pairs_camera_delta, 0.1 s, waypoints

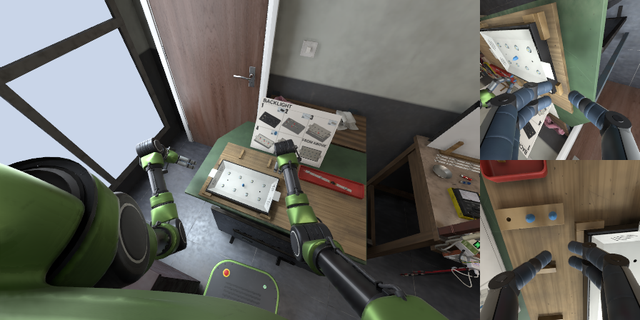R 206 38 943, -1 59 80, -38 74 -55, 22, tips 0 -20 145, 12 19 147, -12 19 146. L -246 23 904, 69 34 64, -64 -13 76, 22, tips 0 20 145, 12 -19 147, -12 -19 147. Base. Camera 1710, 0 -58 -82

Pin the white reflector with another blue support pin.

R: position x=+52 y=-14 z=+16 rotation rx=+1.1 ry=+0.4 rz=-0.2 grip=-1 thumb thumb_x=+0 thumb_y=-1 thumb_z=+0 index index_x=+0 index_y=+0 index_z=+0 middle middle_x=+0 middle_y=+0 middle_z=+0 | L: position x=+0 y=+0 z=+0 rotation rx=-0.7 ry=-0.2 rz=+0.1 grip=-1 thumb thumb_x=+0 thumb_y=-1 thumb_z=+0 index index_x=+0 index_y=+1 index_z=+0 middle middle_x=+0 middle_y=+0 middle_z=+0 | base forward=+1 left=+0 turn_left=+0.0
